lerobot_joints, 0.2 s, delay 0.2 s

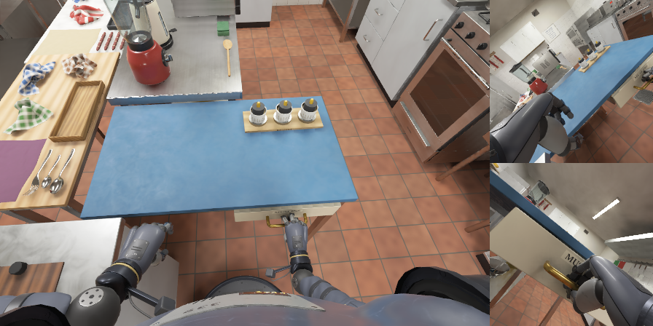R joints -7 8 -34 41 41 61 -17, 386 -183 762, 76 -1 -65, 65 -1 76, 0, tips 15 45 118, 24 50 122, 4 44 119, -10 44 55, -22 42 50. L joints 20 68 -96 144 -38 -68 91, 273 173 1022, 25 -6 -97, -93 26 -25, 21, tips 15 -22 125, 15 -72 125, 7 -43 74, -10 -41 65, -21 -39 59. Torso joints 913. Base. Head -5 58. Camera 117 -6 1610, 53 -5 -85, -9 -100 0
{"right_j1.pos": -6.8, "right_j2.pos": 8.2, "right_j3.pos": -33.7, "right_j4.pos": 40.5, "right_j5.pos": 41.0, "right_j6.pos": 60.9, "right_j7.pos": -17.0, "right_grip.pos": 0, "right_thumb_x.pos": 15.3, "right_thumb_y.pos": 45.3, "right_thumb_z.pos": 118.3, "right_index_x.pos": 24.1, "right_index_y.pos": 49.6, "right_index_z.pos": 122.3, "right_middle_x.pos": 3.7, "right_middle_y.pos": 44.3, "right_middle_z.pos": 119.1, "right_ring_x.pos": -9.9, "right_ring_y.pos": 43.8, "right_ring_z.pos": 55.2, "right_little_x.pos": -22.0, "right_little_y.pos": 42.0, "right_little_z.pos": 50.2, "left_j1.pos": 20.4, "left_j2.pos": 67.6, "left_j3.pos": -95.6, "left_j4.pos": 143.7, "left_j5.pos": -38.2, "left_j6.pos": -68.2, "left_j7.pos": 90.7, "left_grip.pos": 22, "left_thumb_x.pos": 14.8, "left_thumb_y.pos": -21.8, "left_thumb_z.pos": 124.6, "left_index_x.pos": 14.8, "left_index_y.pos": -71.6, "left_index_z.pos": 125.1, "left_middle_x.pos": 6.6, "left_middle_y.pos": -43.4, "left_middle_z.pos": 74.3, "left_ring_x.pos": -9.8, "left_ring_y.pos": -40.6, "left_ring_z.pos": 65.4, "left_little_x.pos": -21.2, "left_little_y.pos": -38.8, "left_little_z.pos": 59.3, "t1.pos": 913.1, "forward.pos": 0.0, "left.pos": 0.0, "turn_left.pos": 0.0, "pan.pos": -5.0, "tilt.pos": 57.9}

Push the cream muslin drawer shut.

{"right_j1.pos": -6.3, "right_j2.pos": 8.4, "right_j3.pos": -33.4, "right_j4.pos": 41.5, "right_j5.pos": 41.2, "right_j6.pos": 59.7, "right_j7.pos": -17.4, "right_grip.pos": 0, "right_thumb_x.pos": 18.3, "right_thumb_y.pos": 68.2, "right_thumb_z.pos": 108.8, "right_index_x.pos": 21.4, "right_index_y.pos": 41.0, "right_index_z.pos": 118.6, "right_middle_x.pos": 4.4, "right_middle_y.pos": 41.6, "right_middle_z.pos": 117.3, "right_ring_x.pos": -9.9, "right_ring_y.pos": 42.8, "right_ring_z.pos": 55.4, "right_little_x.pos": -21.8, "right_little_y.pos": 41.9, "right_little_z.pos": 50.4, "left_j1.pos": 20.5, "left_j2.pos": 67.7, "left_j3.pos": -95.5, "left_j4.pos": 143.6, "left_j5.pos": -38.1, "left_j6.pos": -68.0, "left_j7.pos": 90.8, "left_grip.pos": 21, "left_thumb_x.pos": 14.9, "left_thumb_y.pos": -21.8, "left_thumb_z.pos": 124.2, "left_index_x.pos": 14.6, "left_index_y.pos": -71.4, "left_index_z.pos": 125.0, "left_middle_x.pos": 6.6, "left_middle_y.pos": -43.5, "left_middle_z.pos": 74.5, "left_ring_x.pos": -9.9, "left_ring_y.pos": -40.7, "left_ring_z.pos": 65.6, "left_little_x.pos": -21.0, "left_little_y.pos": -38.8, "left_little_z.pos": 59.3, "t1.pos": 913.5, "forward.pos": 0.0, "left.pos": 0.0, "turn_left.pos": 0.0, "pan.pos": -5.0, "tilt.pos": 57.9}
